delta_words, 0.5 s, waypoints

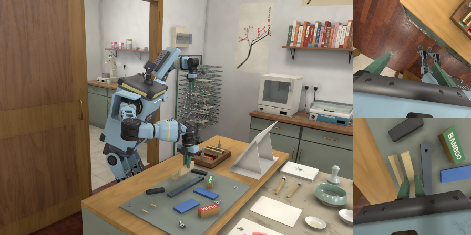R 84 645 1393, 0 100 0, 80 0 -60, 13. L 134 341 2154, 0 100 0, -25 0 -97, 110. Base. Camera 742, 1 26 97, 100 -4 0

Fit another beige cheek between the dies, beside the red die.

R right 54 up 48 away 100 tipaway 1 cw 29 tipright 1 close 5 L right 0 B500500500
